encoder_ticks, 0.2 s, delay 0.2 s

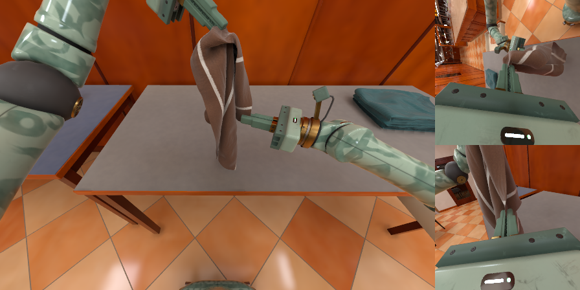R joints 60 58 -51 128 102 -18 -22, 511 -73 992, 40 92 -3, 92 -40 0, 2. L joints 109 10 -40 61 164 -131 -88, 536 -1 1172, -34 -74 -58, 24 53 -81, 2. Torso joints 189. Base. Head 0 48. Camera 215 0 1219, 67 0 -74, 0 -100 0
2731,2706,1473,3499,3212,1846,1802,2,3284,2160,1588,2740,3911,562,1048,2,189,0,0,2048,2048,2592

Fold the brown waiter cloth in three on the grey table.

2732,2705,1473,3498,3214,1844,1801,2,3284,2160,1588,2740,3911,562,1048,0,189,0,0,2048,2047,2592
